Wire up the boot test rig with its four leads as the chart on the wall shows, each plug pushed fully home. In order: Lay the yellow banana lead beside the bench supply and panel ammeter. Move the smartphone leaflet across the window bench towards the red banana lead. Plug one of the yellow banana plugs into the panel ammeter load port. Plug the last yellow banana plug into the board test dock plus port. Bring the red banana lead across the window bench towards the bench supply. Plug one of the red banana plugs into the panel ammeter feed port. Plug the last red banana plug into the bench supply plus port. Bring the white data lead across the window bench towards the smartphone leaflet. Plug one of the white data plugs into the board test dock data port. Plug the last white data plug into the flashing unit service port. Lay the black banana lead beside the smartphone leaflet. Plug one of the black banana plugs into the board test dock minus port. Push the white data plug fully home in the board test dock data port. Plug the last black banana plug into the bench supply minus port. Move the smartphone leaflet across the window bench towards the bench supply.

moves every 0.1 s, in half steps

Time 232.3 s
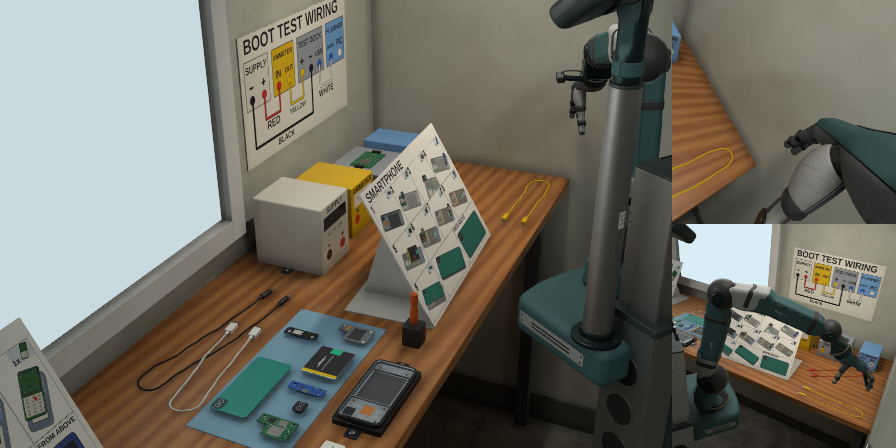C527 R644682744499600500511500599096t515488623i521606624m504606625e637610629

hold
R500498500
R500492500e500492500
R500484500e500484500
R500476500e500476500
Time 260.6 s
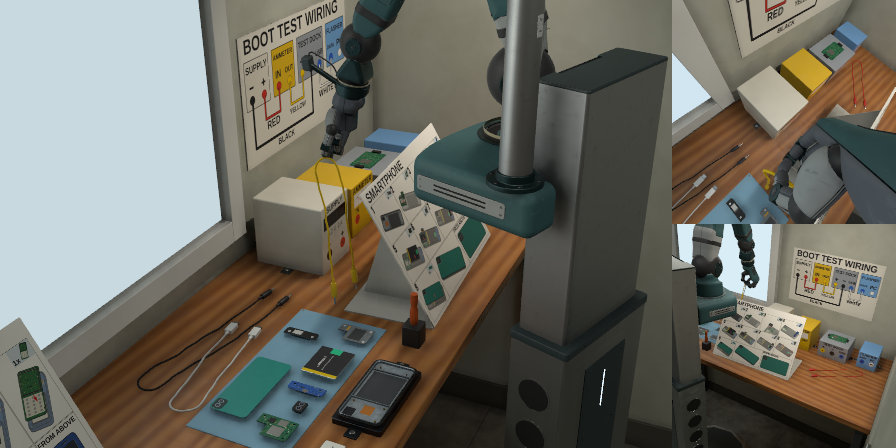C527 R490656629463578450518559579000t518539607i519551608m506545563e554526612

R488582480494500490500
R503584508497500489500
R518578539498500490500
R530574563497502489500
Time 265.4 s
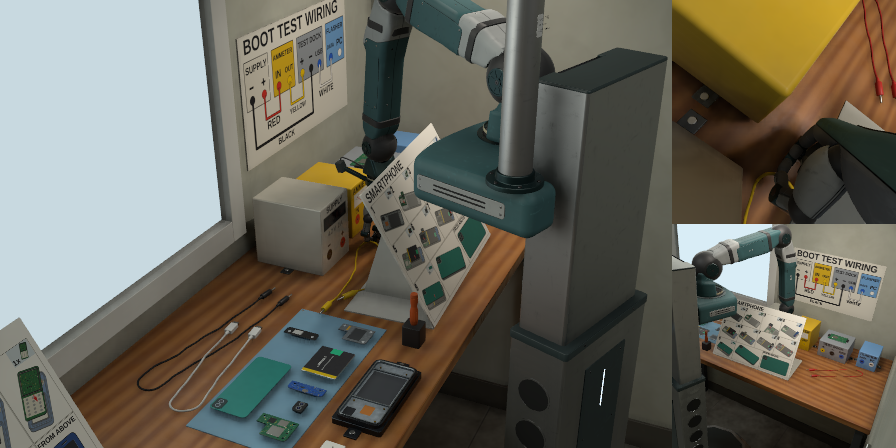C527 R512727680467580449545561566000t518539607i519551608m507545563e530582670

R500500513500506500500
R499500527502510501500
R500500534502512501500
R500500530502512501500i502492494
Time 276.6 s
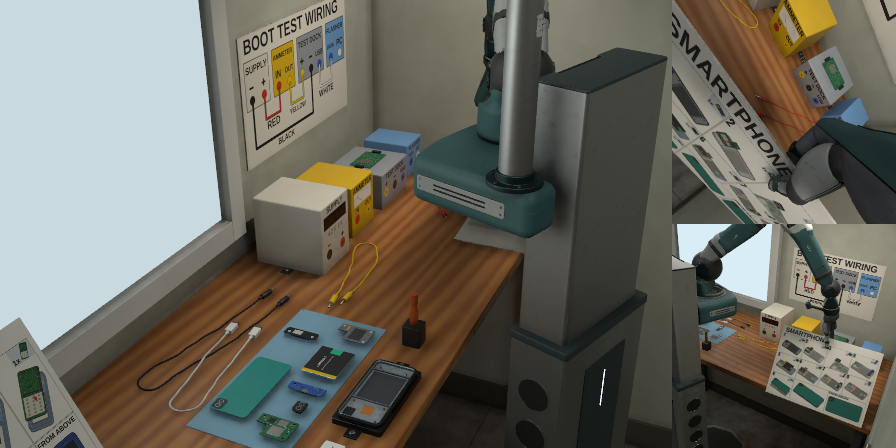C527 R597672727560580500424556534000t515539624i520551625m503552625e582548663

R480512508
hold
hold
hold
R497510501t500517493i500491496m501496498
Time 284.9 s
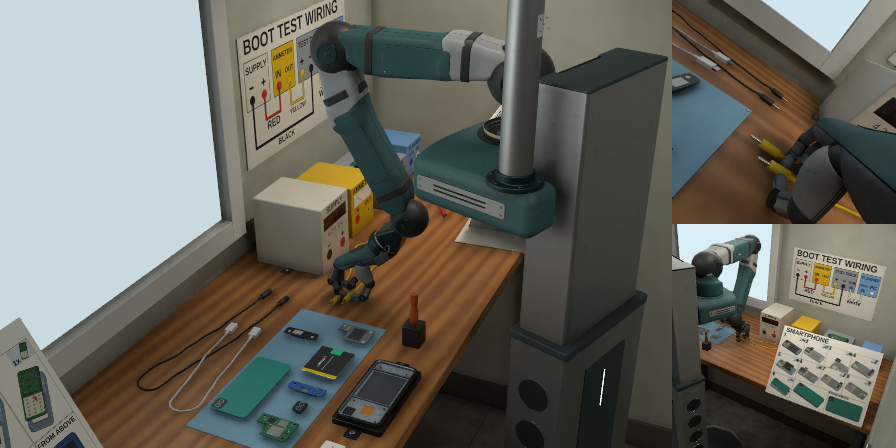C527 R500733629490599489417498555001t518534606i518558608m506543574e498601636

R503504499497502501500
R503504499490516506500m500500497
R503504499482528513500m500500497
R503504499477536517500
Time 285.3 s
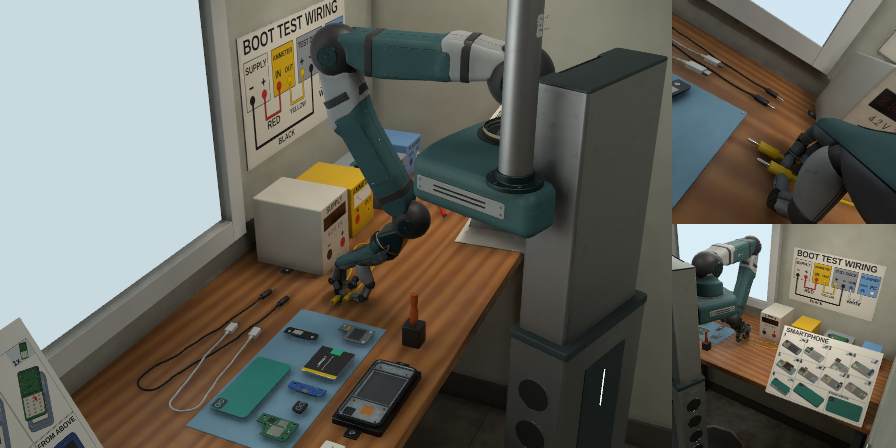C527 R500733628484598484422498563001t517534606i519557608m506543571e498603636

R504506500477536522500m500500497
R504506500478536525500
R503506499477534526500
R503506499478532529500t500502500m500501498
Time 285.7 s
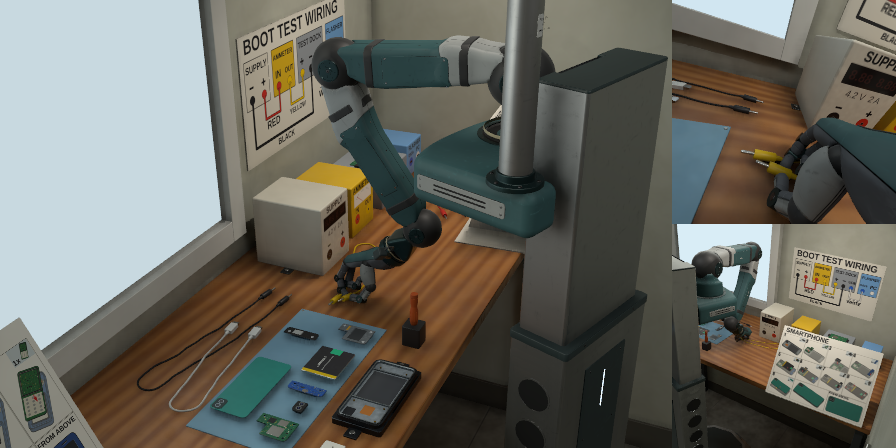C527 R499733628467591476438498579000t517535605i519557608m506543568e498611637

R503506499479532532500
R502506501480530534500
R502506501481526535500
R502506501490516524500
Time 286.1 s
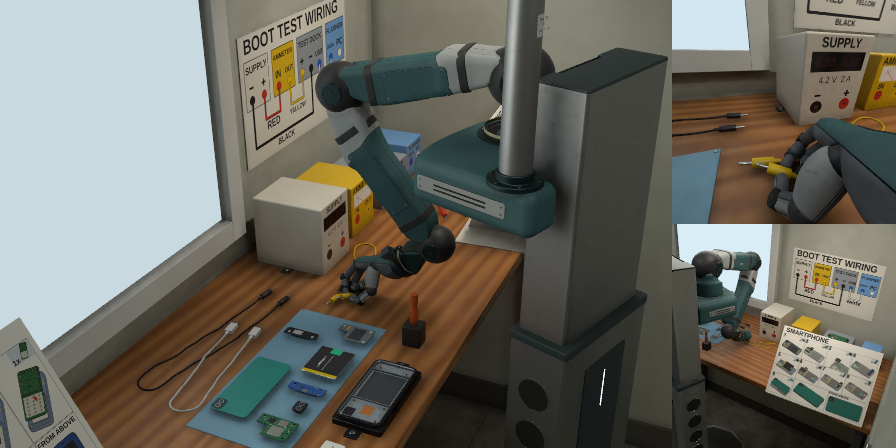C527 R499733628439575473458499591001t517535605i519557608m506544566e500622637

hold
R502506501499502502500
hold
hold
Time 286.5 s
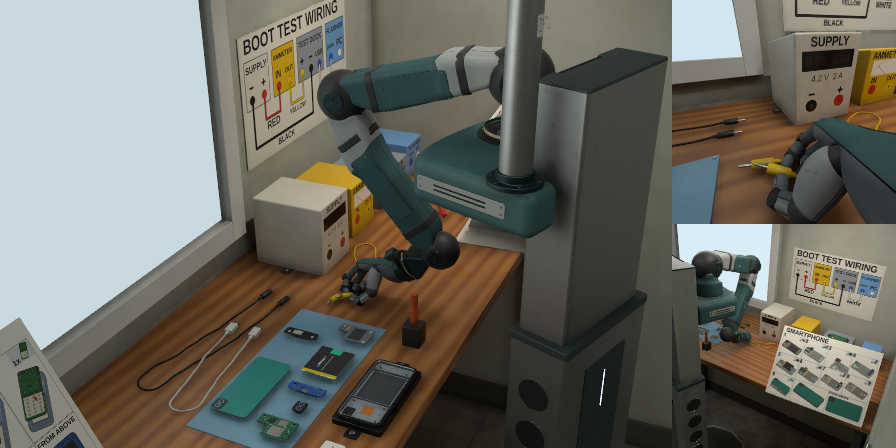C527 R499733628436572473460498592001t518535605i519557608m506544566e500625637

R501482503t500503499i500495498
R501460507498502499500t501509496i501490495m500500501
R497442523495508493500t502514493i503486492m500500499
R497436539491514486500t502512494i503489493m500500498
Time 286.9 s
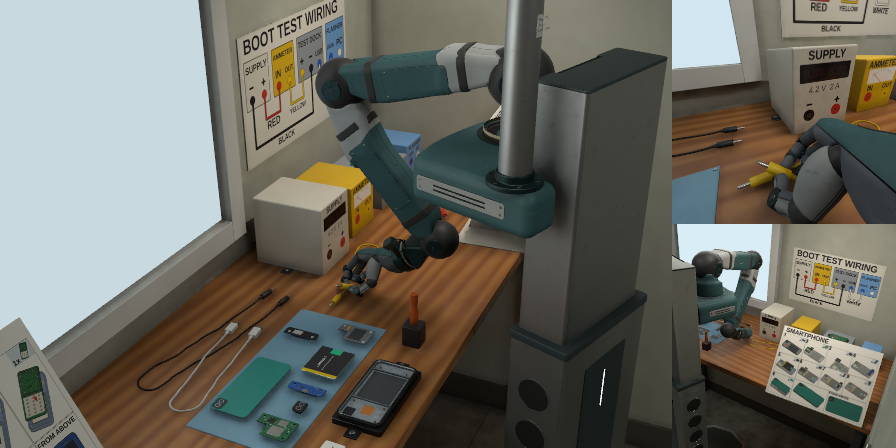C527 R499726630437573474463501593000t517535606i519556607m506544566e500617639

R500432556490518481500t502513494i503488493m500500497
R504436570488522480500
R513446582488526480500t502513493
R524460587487530482500t502515492i503486491m500501499
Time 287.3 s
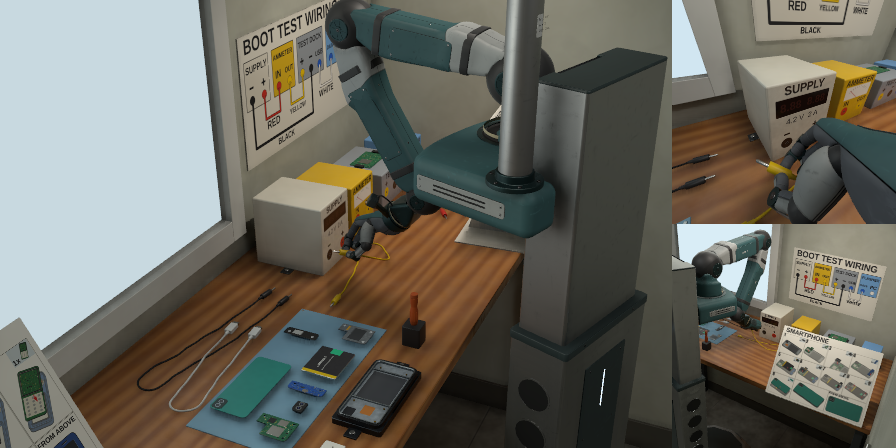C527 R499715641442578476475511596000t518535606i519556608m506544564e507591649

R537474589488532485500t502516491i503484490
R545488590490532488500
R550496590489532490500
R552500591489532490500
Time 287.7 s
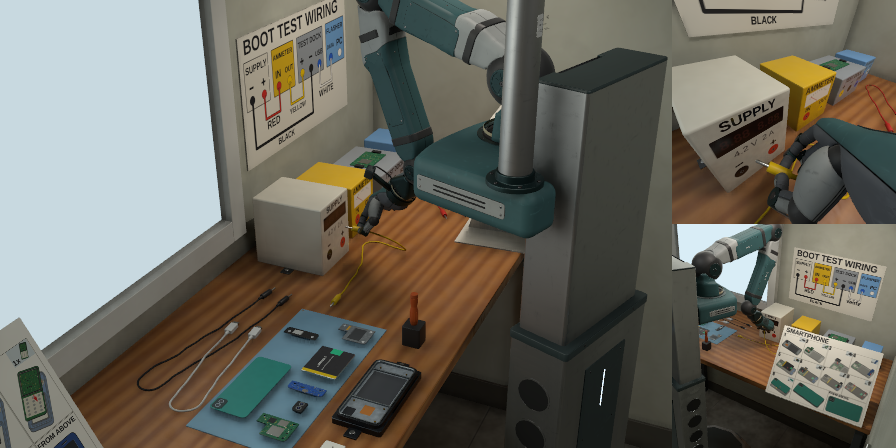C527 R508710661445582482501522598000t517536606i520555608m506545563e521578660

R549500591488530489500
R547500595486528488500
R543500598483526489500
R541504598481526488500
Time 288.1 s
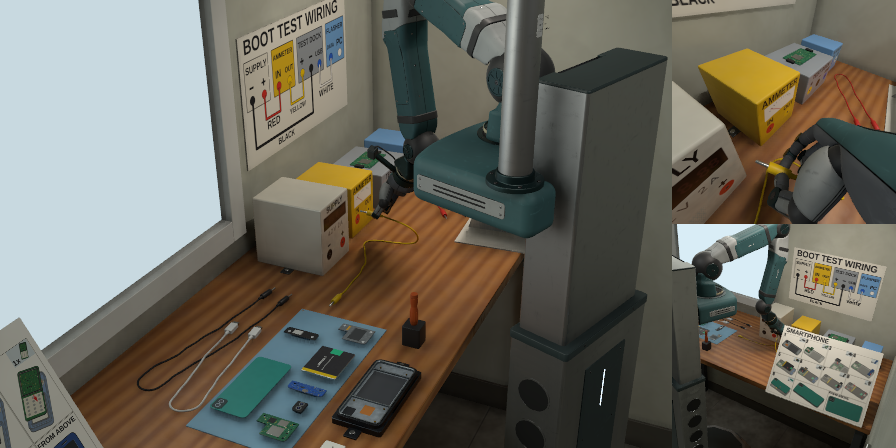C527 R515711677448584485521530593000t517536606i520555608m506545563e535571668

R542514597481524490500
R543526590481520490500
R538542581484518492500
R533552570486514493500
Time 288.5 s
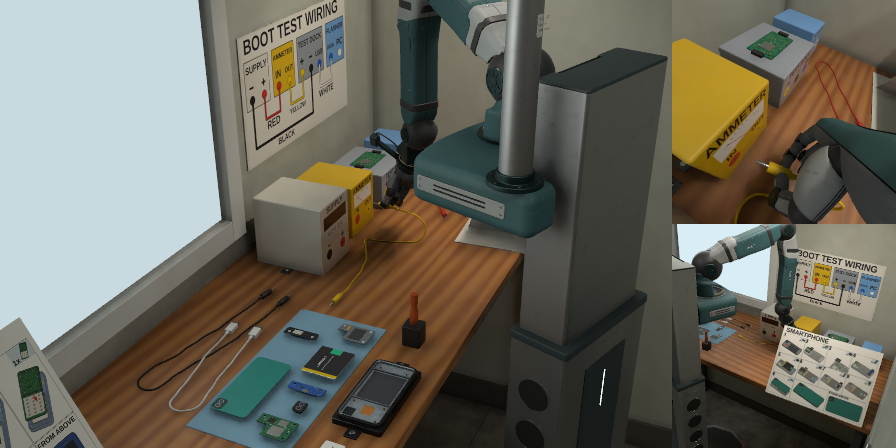C527 R524716698451585481539541583000t517536606i520555608m506545563e544573674

R527554555489510494500
R521544541493508496500
R515526524496506498500
hold
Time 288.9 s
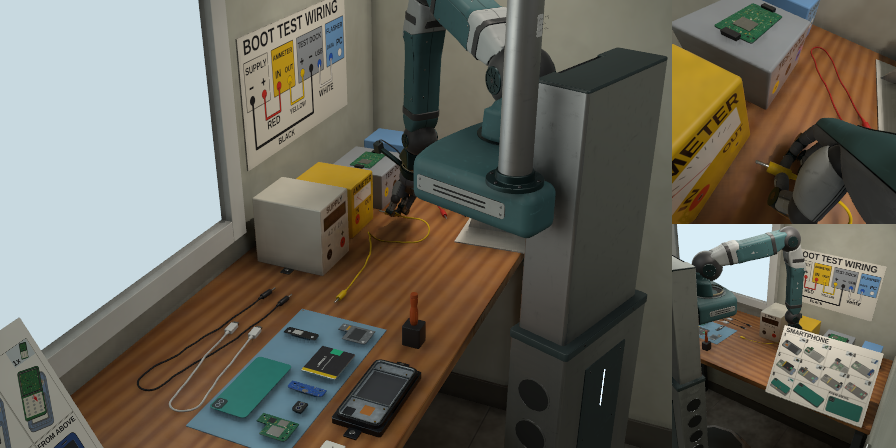C527 R527725706452585479545545577000t517536606i520555608m506545563e548581678

hold
hold
hold
hold
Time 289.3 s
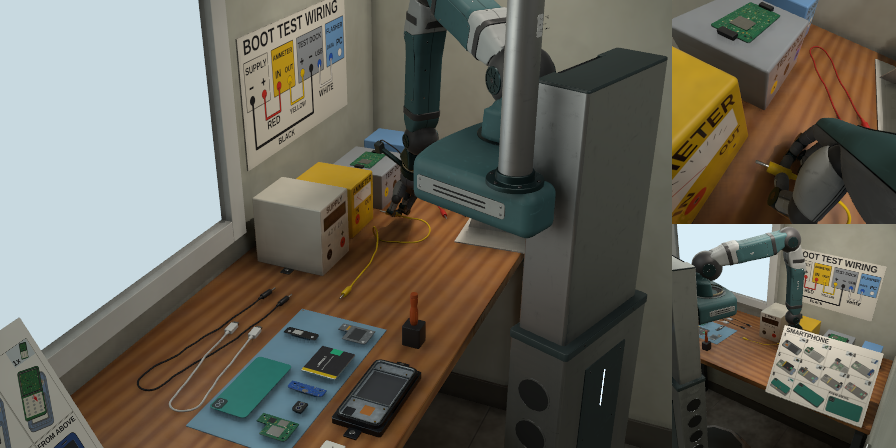C527 R528725706452585479545545577000t517536606i520555608m506545563e548581679

hold
hold
hold
hold
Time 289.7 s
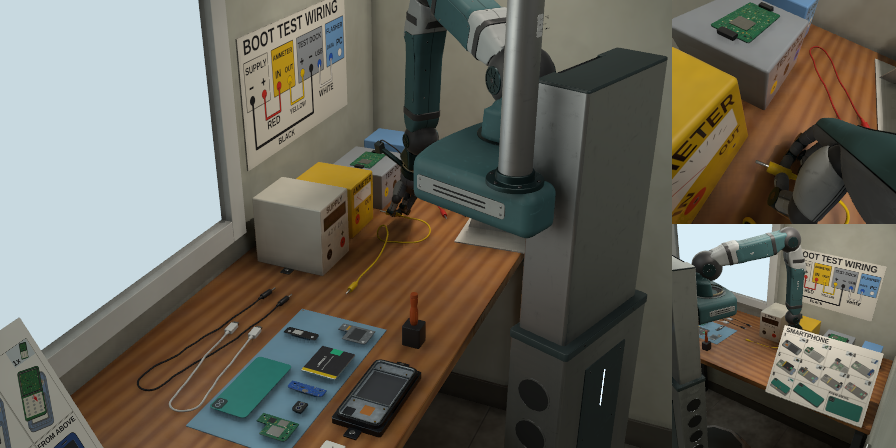C527 R528725706452585479545545577000t517536606i520555608m506545563e548581679

hold
hold
hold
R489500508488506498500
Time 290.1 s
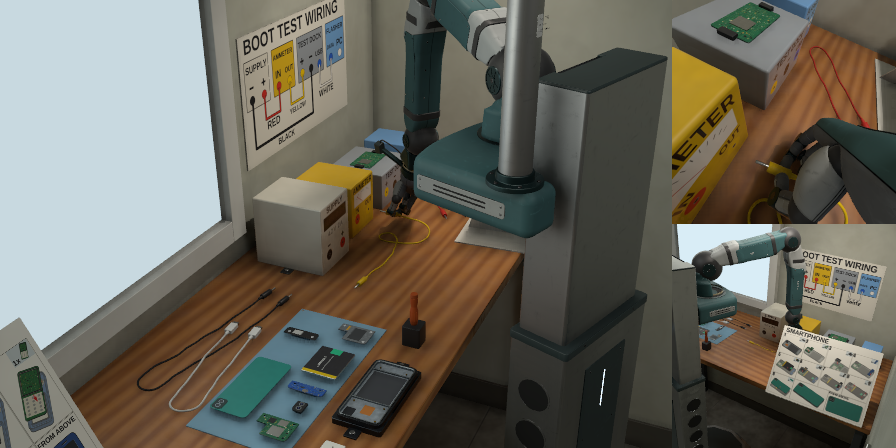C527 R528725706452585479545545577000t517536606i520555608m506545563e548581679

R477500513477512497500
R474498516473514495500
R478498511478512495500
R487498507488508496500
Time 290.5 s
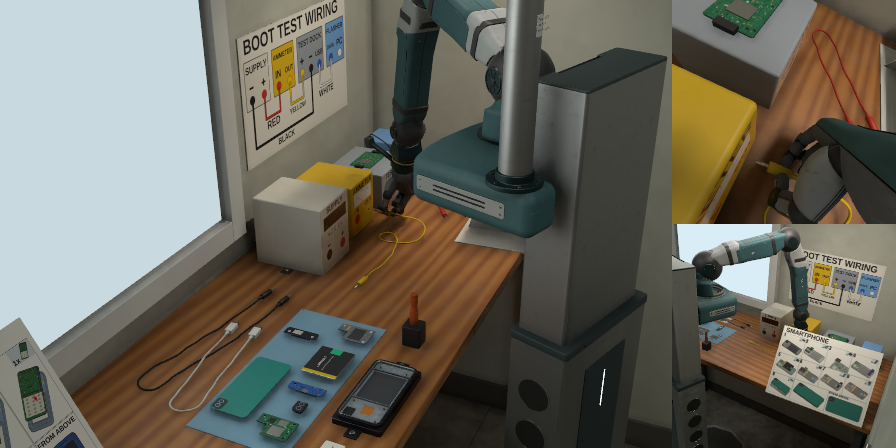C527 R523725708453583470553554565000t517536606i520555608m506545563e546582678

hold
R500500500500500500500t503516491
hold
R500500500
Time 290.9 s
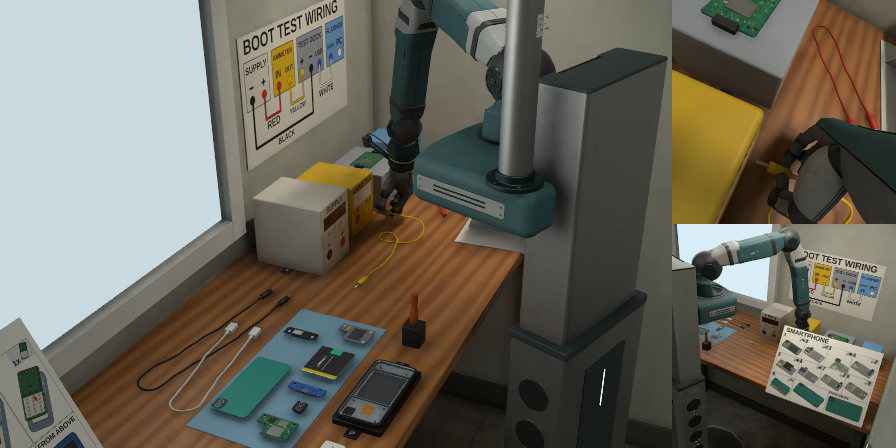C527 R523725709452582469554555563000t517536606i520555608m506545563e545582678

R496500503
R491500504
R491500504
R494500503
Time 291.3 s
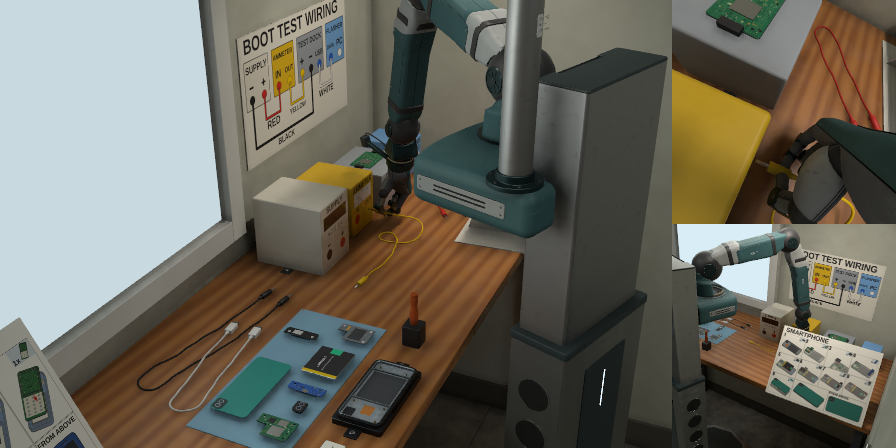C527 R521725709452582469554555563000t517536606i520555608m506545563e545583678

R494500503500498500500
R494500503
R491500504
R491500504
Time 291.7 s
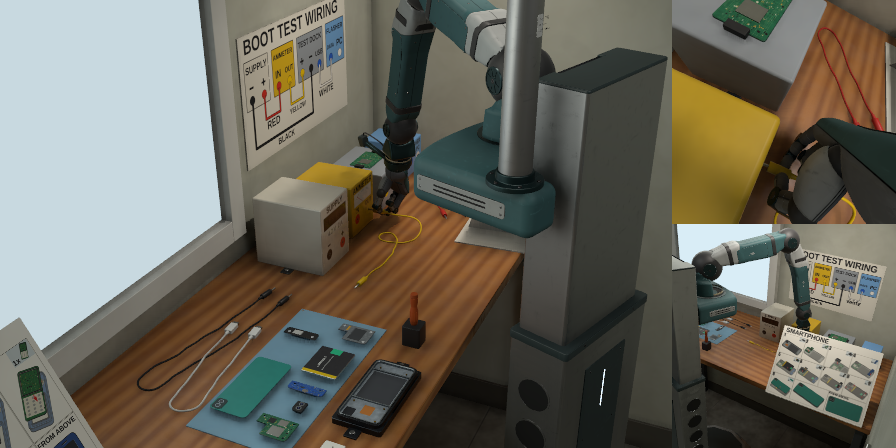C527 R520725710453582468553555564000t517536606i520555608m506545563e544583678

R495500502500498500500
hold
hold
R495500504
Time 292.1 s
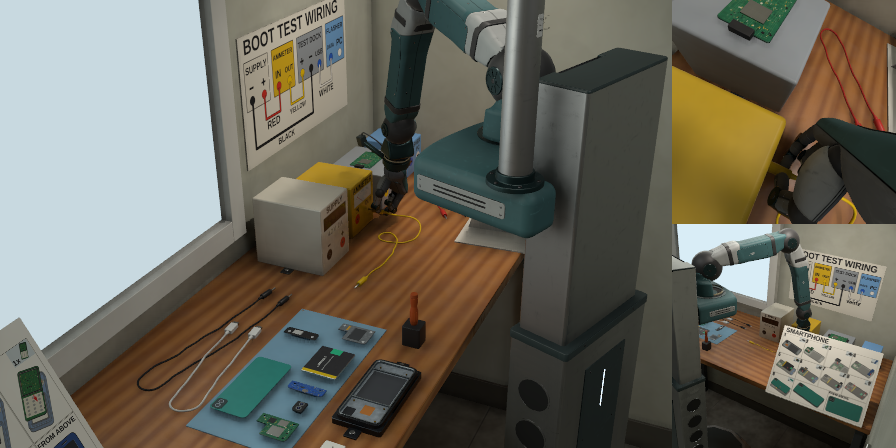C527 R520725710453582468553555564000t517536605i520555608m506545563e544583678

R492500507
R487498507500498500500
R488500505
R490500506
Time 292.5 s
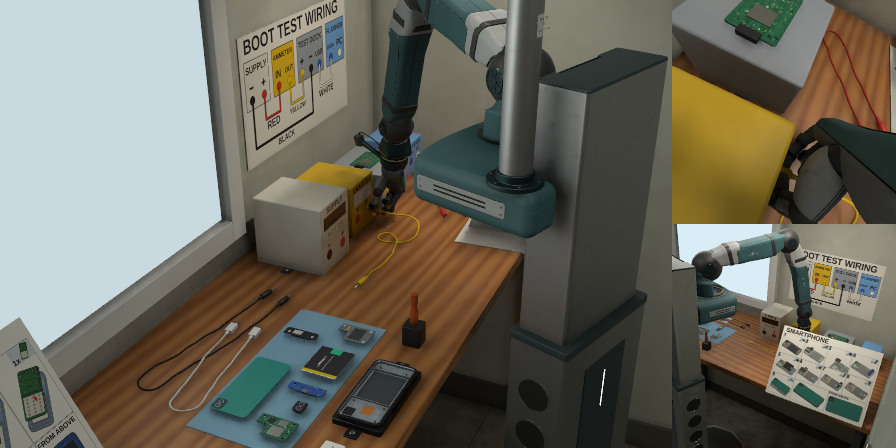C527 R518725711453582467553555565000t517536605i520555608m506545563e543584677

R487500507500498500500
R486498509
R486498509t505516491
R491498509
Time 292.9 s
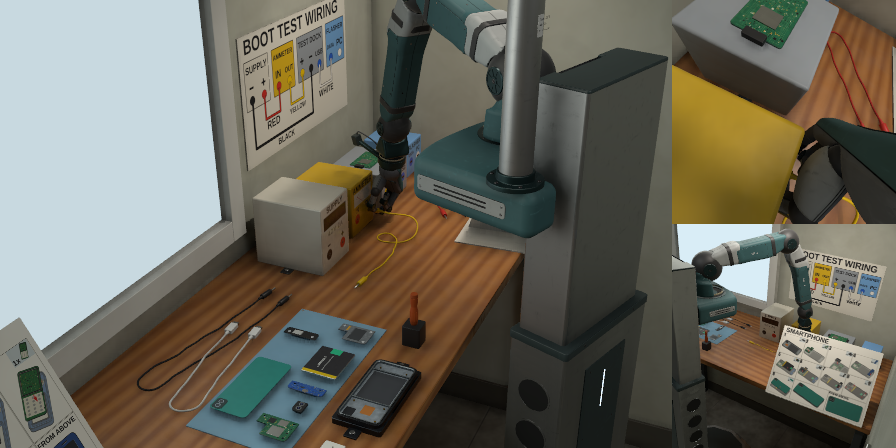C527 R517725712453582467552556565000t517536605i520556608m506545563e542584677

hold
hold
R496500503
R500500500t504512494i502488493
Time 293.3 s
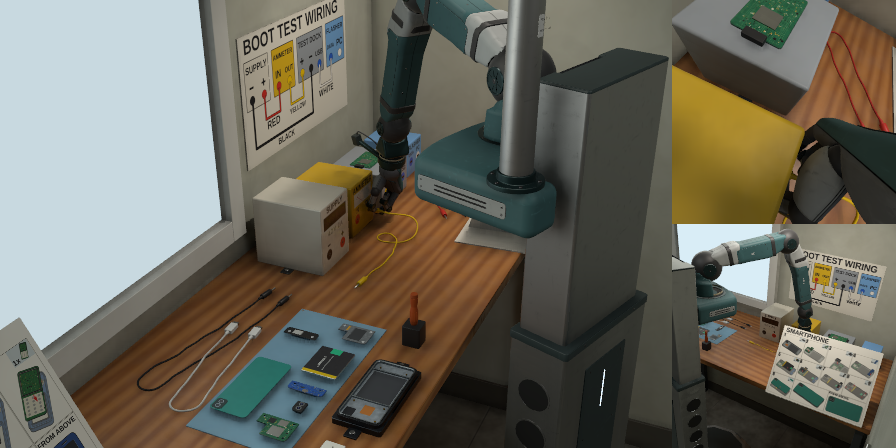C527 R517725712453582467552556565000t517536605i520556608m506545563e542584677

R501502498t501504498i500495498
Rt499499500i500501500
R500500500t499496502i501503500
Rt499495501i500504499
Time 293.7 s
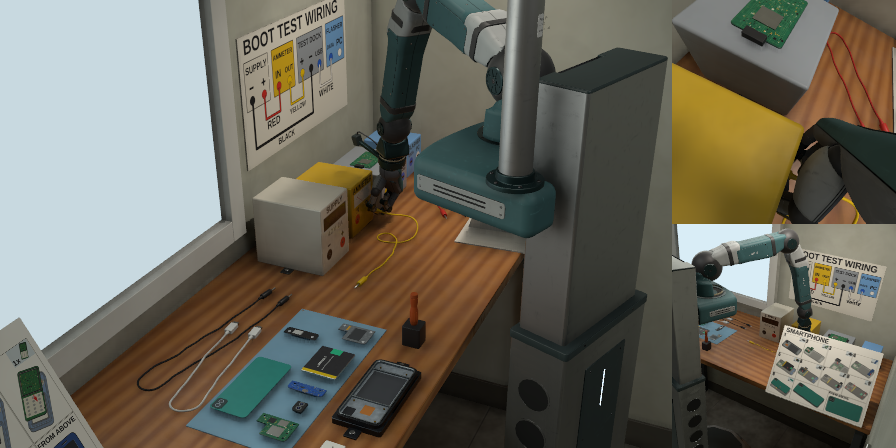C527 R517725711453582467552555565002t517534606i519558608m506545563e542584677

Rt500493500i500507499m500499505
Rt501497500i499506500m500498507
R502500501m500498507
R504498502500502500500i499501500m500500506
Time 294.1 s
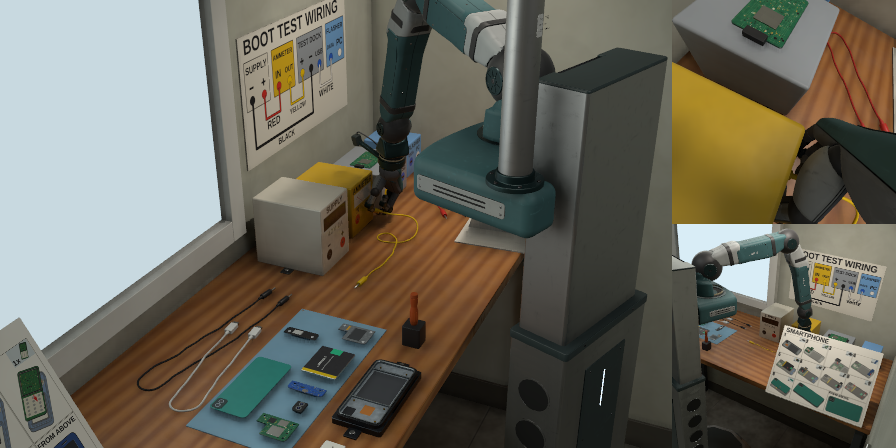C527 R517725711454582467552555565010t517529606i518564608m506544568e542584677

R510484503m500500505
R519468503500504500500
R532460490500506500500
R544458473500508500500t500499500i500501500
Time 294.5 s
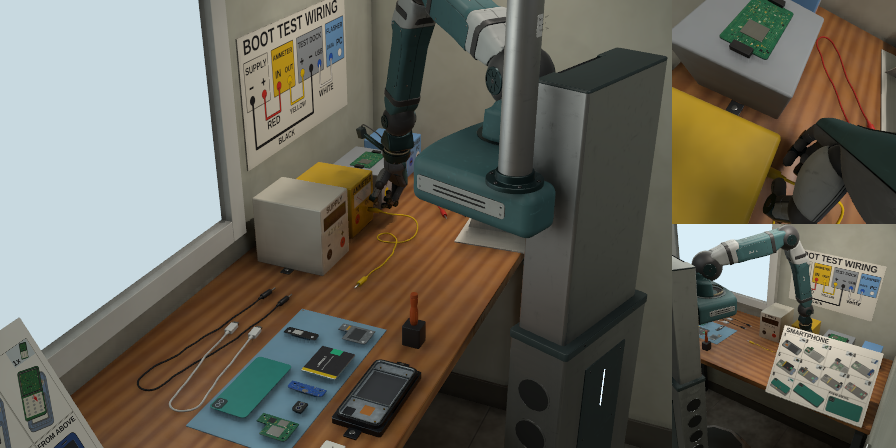C527 R521719711453582469554555564010t518529607i518565607m506543574e545579677

R545464467500508500500
R537472472
R520484483498502499500
R507494495
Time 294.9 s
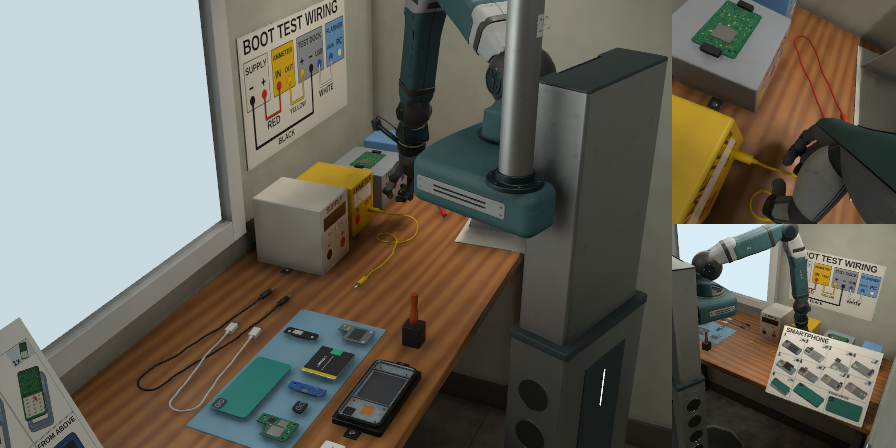C527 R528713706451582471556555561011t518528607i518566608m506543574e549571675

hold
hold
R492494476506484501500
R484488449513466500500
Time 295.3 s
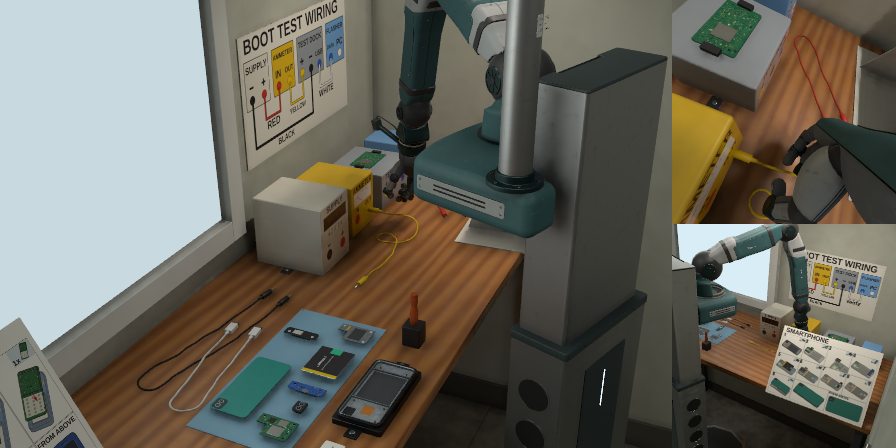C527 R528713706452582470556555562011t518528607i518566608m506543574e549570674

R477484432518452500500
R476486426519448499500
R471490426519448499500
R469494425519448499500
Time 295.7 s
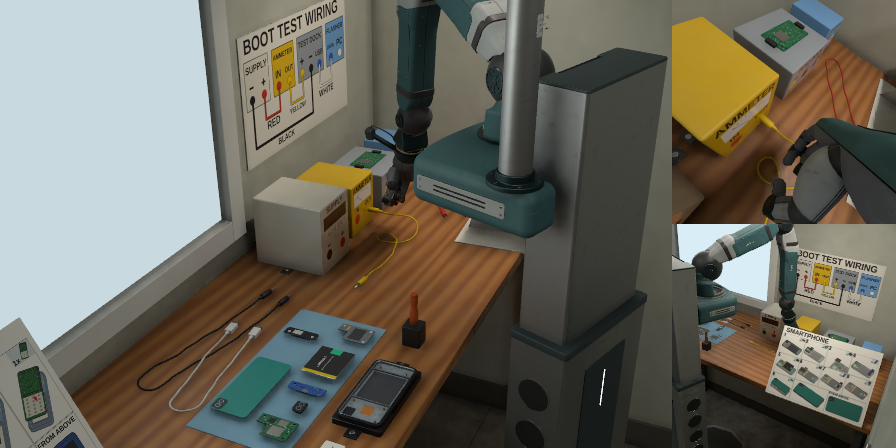C527 R524711690464587466528544585011t518528607i518566608m506543574e544566669

R469496427520446497500
R469496427520446497500
R470498428520446497500
R473500427522448498500
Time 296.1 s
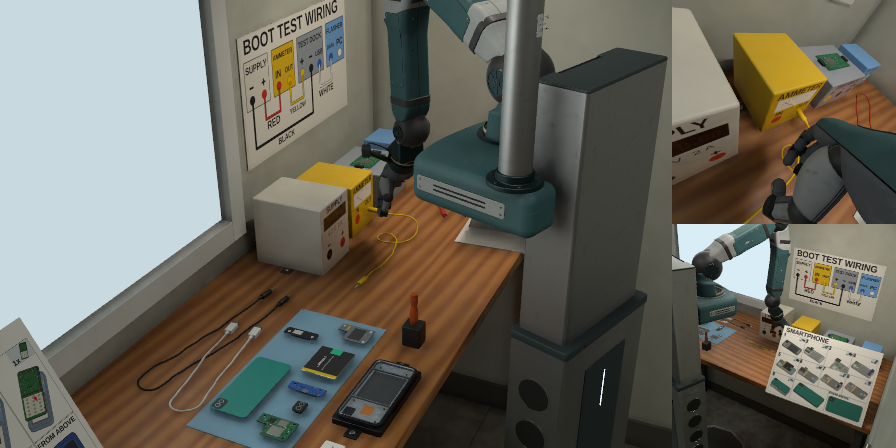C527 R519710676479592468493531595011t518528607i518566608m506543574e536565664

R477502424522448498500
R481502424522448498500
R483506425522448498500
R485512426523450499500
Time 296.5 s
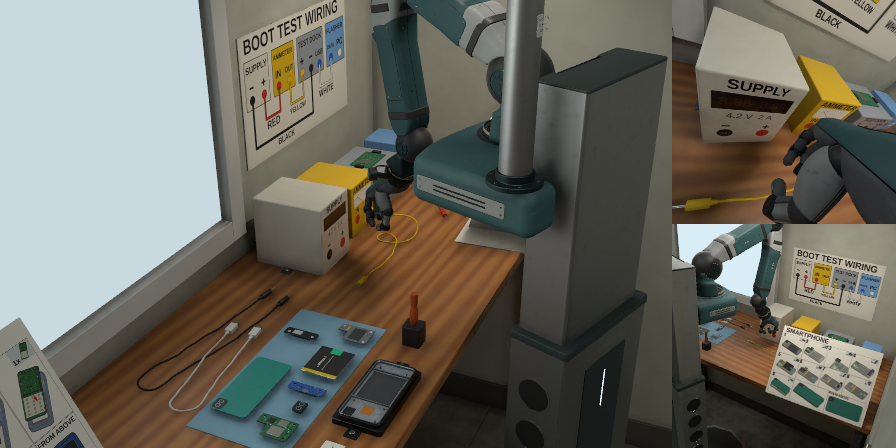C527 R516711661492597478458517589011t518528607i518566608m506543574e526568659

R487520425524450501500
R488526428524452501500
R492530435521456502500
R493526444519464503500
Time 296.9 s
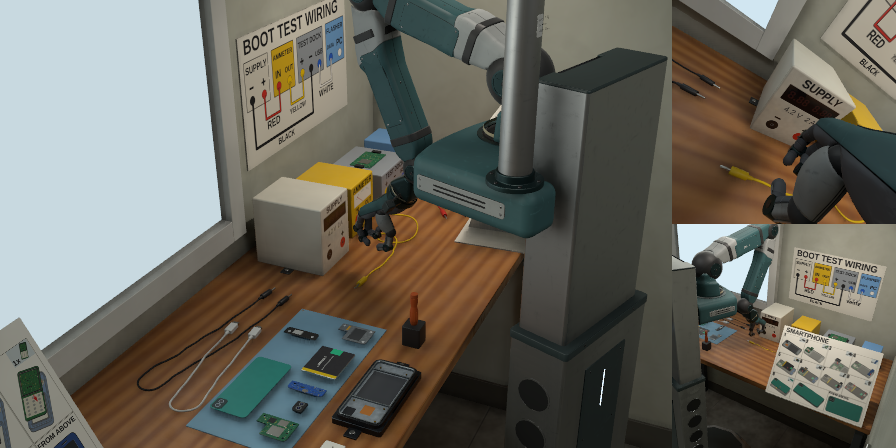C527 R514715648497600493430503572011t518528607i518566608m506543574e514580654

R497516467512478504500
R499506486
hold
hold
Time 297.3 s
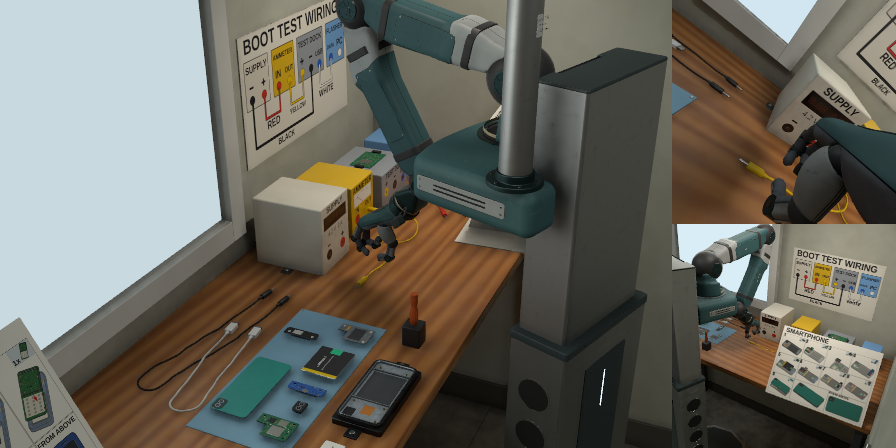C527 R514717644496600498424498564011t518528607i518566608m506543574e510586652

R487520502
R478538504498498499500
R473548504498496499500
R476548503500496500500
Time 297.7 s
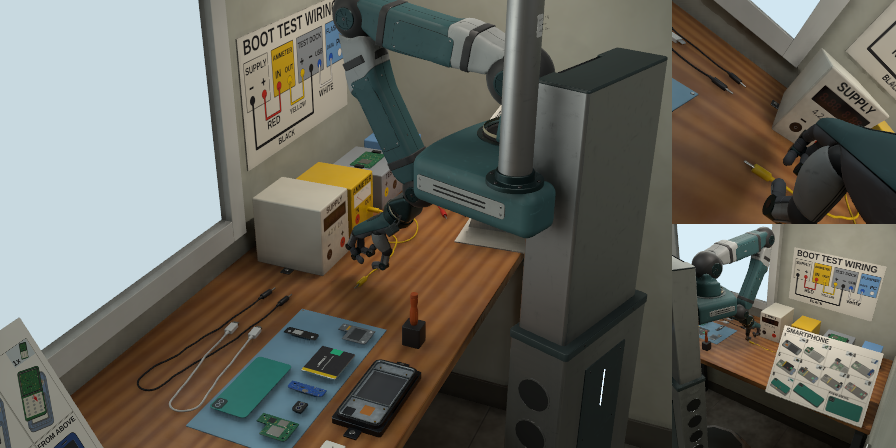C527 R511723644496600497423499564011t518528607i518566608m506543574e508591651

R484544501
R491538500
R497530501500500500500
R500524500t500505500i500495500
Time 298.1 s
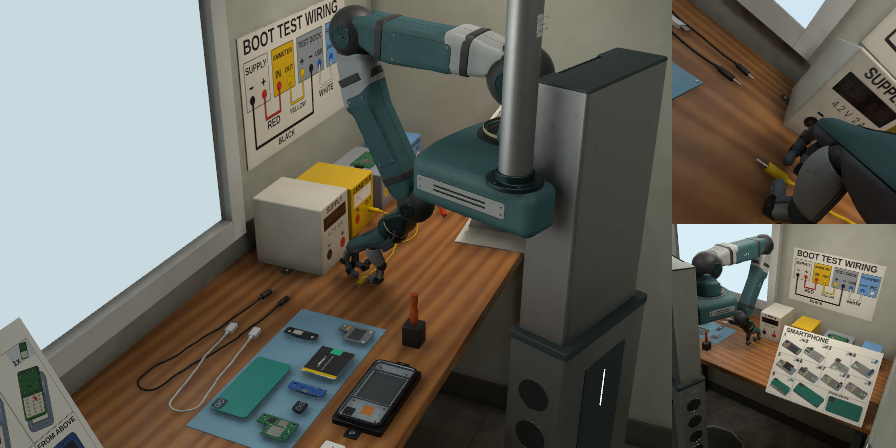C527 R508732645496600497422499562011t518528607i518566608m506543574e507599651

R500514500
Ri500495500
Ri500495500
hold
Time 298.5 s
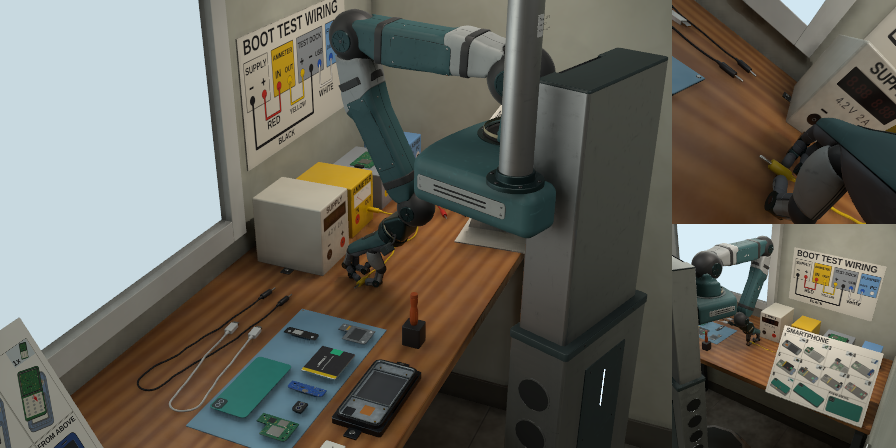C527 R508733645496600497422499562005t517532606i518561607m506543574e507600651

Rt500502500i500495500
Rt500503500i500496500
Rt500499500i500500501
Rt500500499i500499499m500500499
Rm500500497
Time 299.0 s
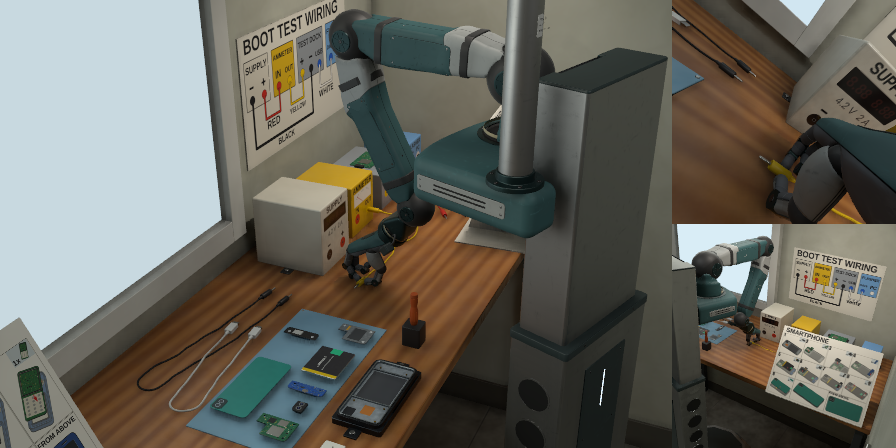C527 R508733645495600497422498562002t517533606i518557607m506543574e507600651

R503504499498502499500t501502499i501498499
R503504499492514507500i500498500m500500497
R503504499485528515500m500500497
R503504499481536519500
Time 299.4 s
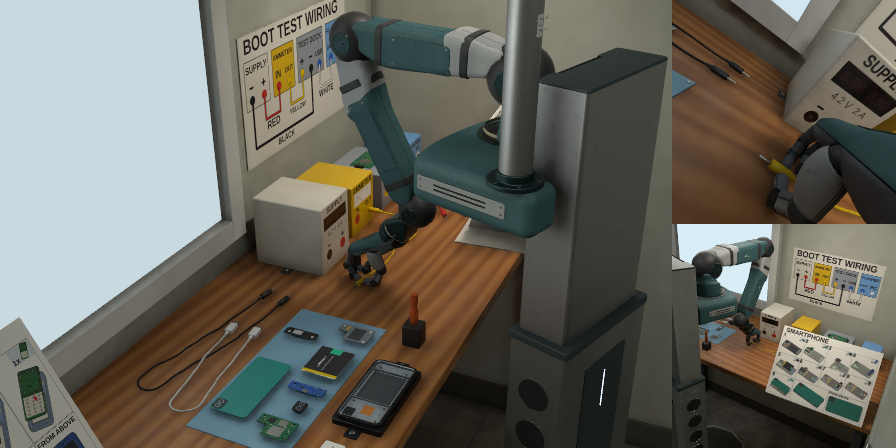C527 R508733645490599493428498570001t518535605i519557607m506543570e507601652

R502504501480538521500t500500501m500500497
R504504502481538524500
R504504500482536525500
R503506499483534527500
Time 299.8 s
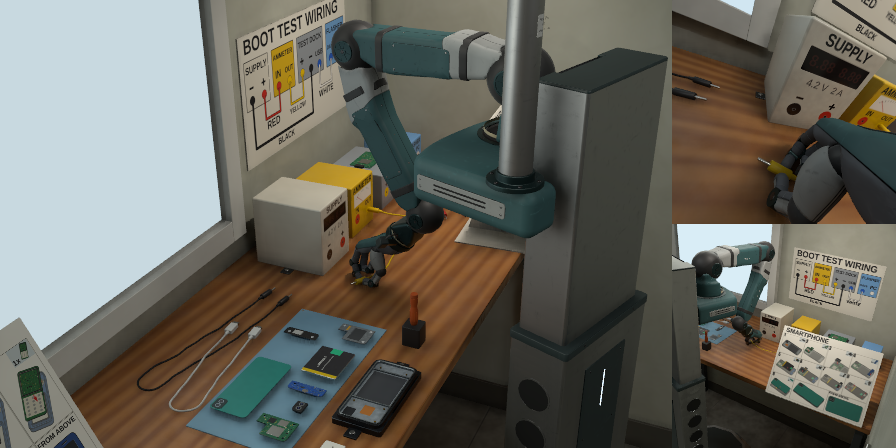C527 R507733644471595485449498586001t518535605i518557607m507543567e508606653

R503506499484534530500
R503506499487532534500
R503506499489530535500
R503506499488528536500
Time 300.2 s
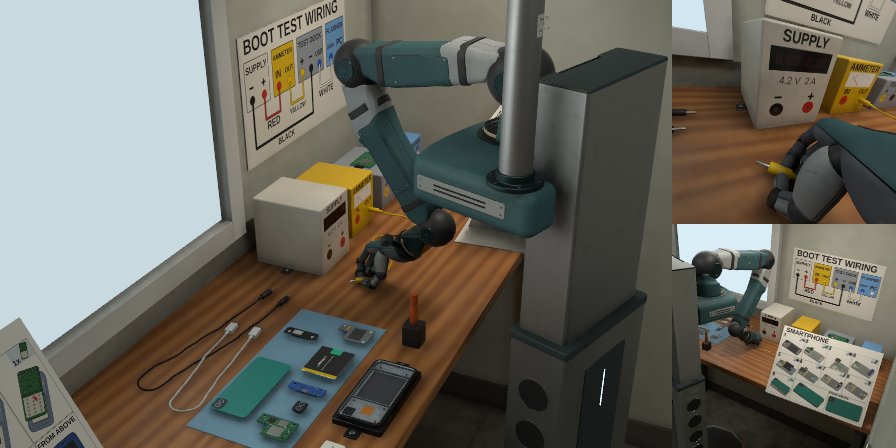C527 R507733644451586485467498594001t518535605i518557607m507543567e508616654

R503508499488526539500
R503508499492524541500
R502508501493520539500
R500506500495512527500
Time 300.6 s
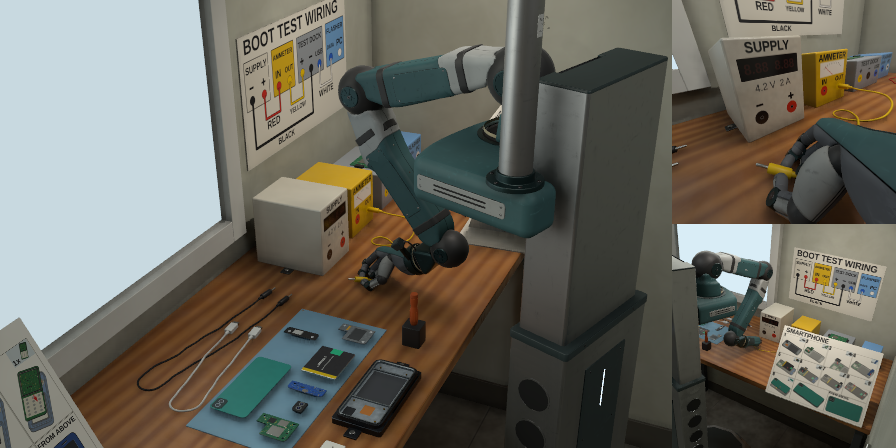C527 R506733644425565490486498599001t518534606i519557607m506543567e510629652

Rt500502499i501497499m500501499
R500506500
hold
R501502498t500504499i500495498
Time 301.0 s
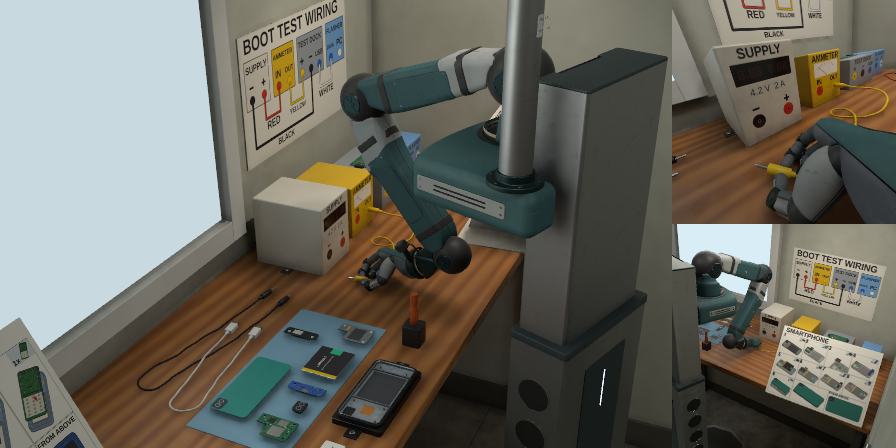C527 R506732644422562492488498599001t518534606i519557608m506544566e511631652

R500484500t500509496i501491495m500500501
R500462504497502501500t501515493i502486492m501500500
R504442518496506498500t502515492i503486492m500500498
R511434535496512495500
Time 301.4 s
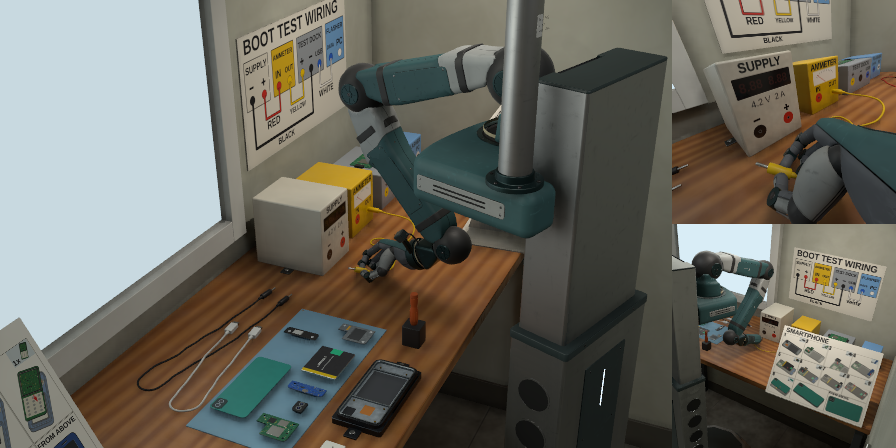C527 R506728645422562492489499599000t518535606i520556607m507544566e511625654

R516432551495516493500m500501498
R520436565496518491500m500501498
R523448576495522488500i503486492
R525462586493522487500t501515491
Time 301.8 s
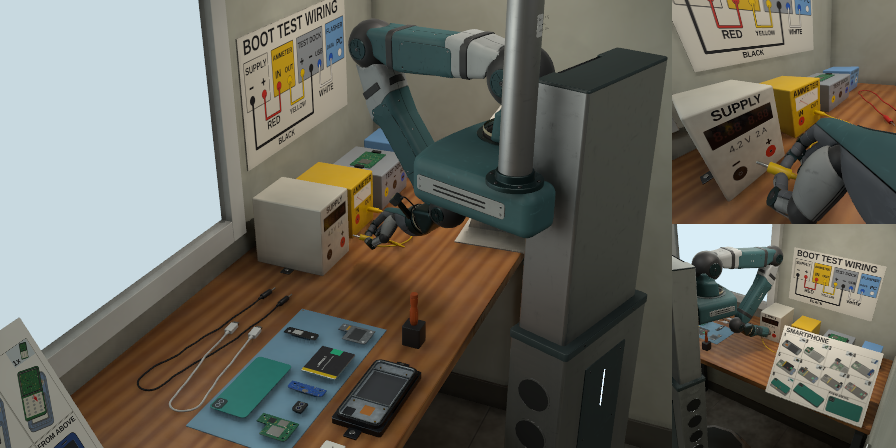C527 R510714656425567499501502600000t518535606i519555607m506545563e518605664

R527476591491522486500t501516491i503486491
R529488595490522485500i503485491
R534496595490522485500
R538498595489520487500
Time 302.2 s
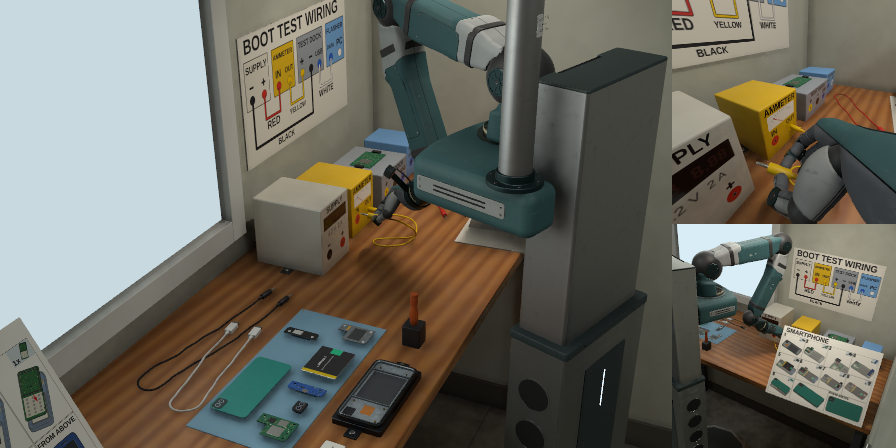C527 R516710677433574506519509598000t518535606i519555607m506545563e531589672

R538498595489520487500
R538498595489518487500
R537498597488516489500
R537500597488514489500
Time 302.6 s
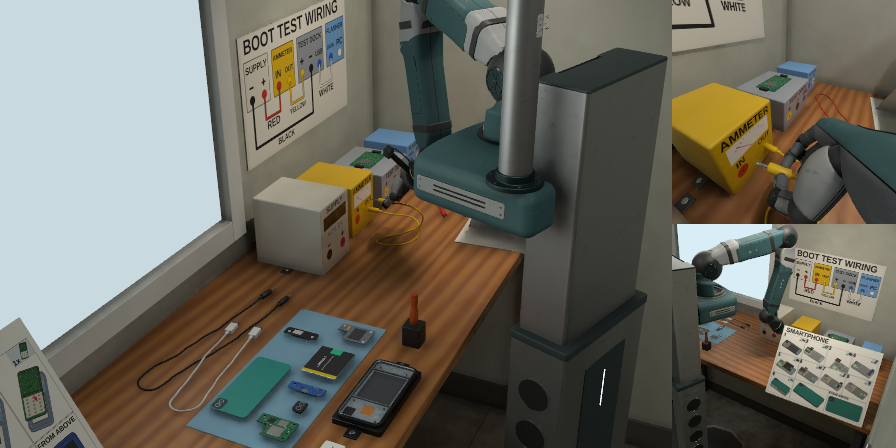C527 R523711697440580508532515594000t518535606i519555607m506545563e543579676

R539500597488512489500
R540502596487512491500
R542512592487512491500
R542526588487510491500
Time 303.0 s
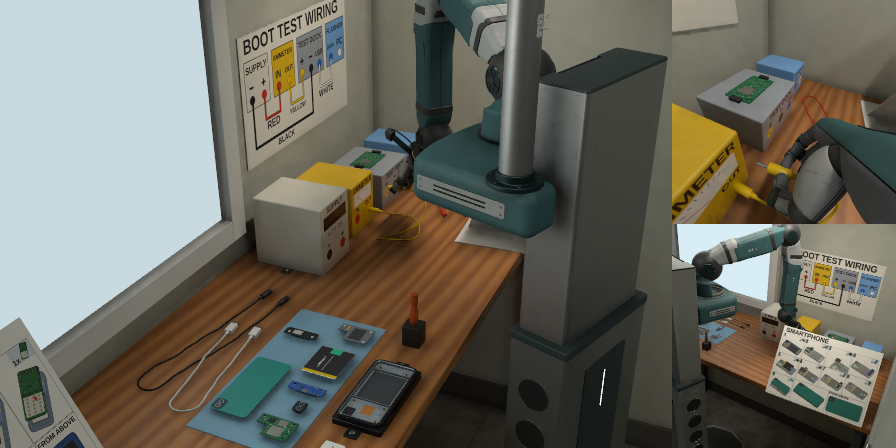C527 R530712716446584505541521589000t518535606i519555607m506545563e552576678

R538542579489508492500
R533554567489506494500
R527552552493506496500
R521542538495504497500
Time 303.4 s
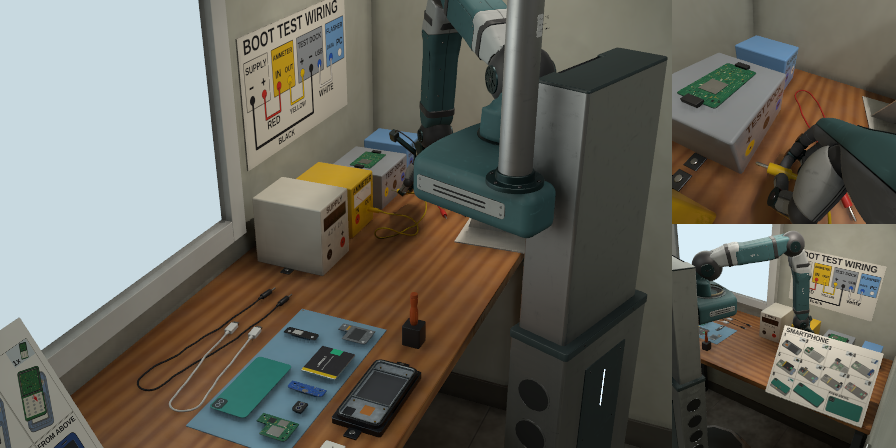C527 R536722729449586501546526585000t517535606i519555607m506545563e557585682

R514524521
R507510508
hold
hold
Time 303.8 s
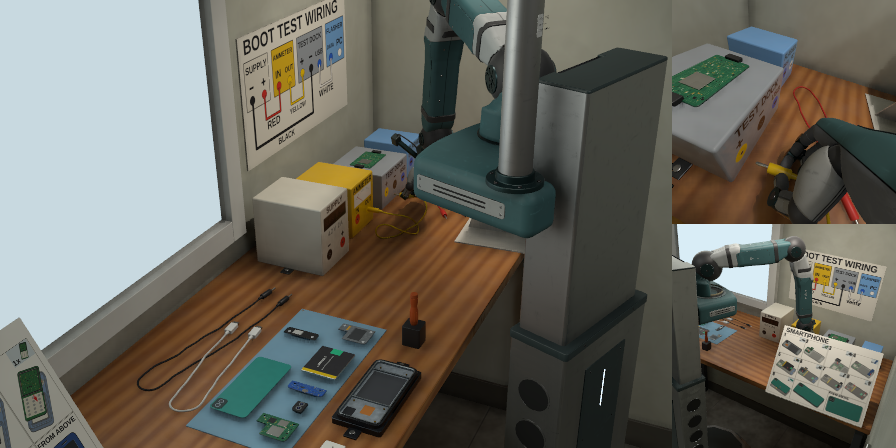C527 R538725732450587500547527584000t517535606i519555607m506545563e558588684

hold
hold
hold
R490498506489510503500
R480498512480518508500
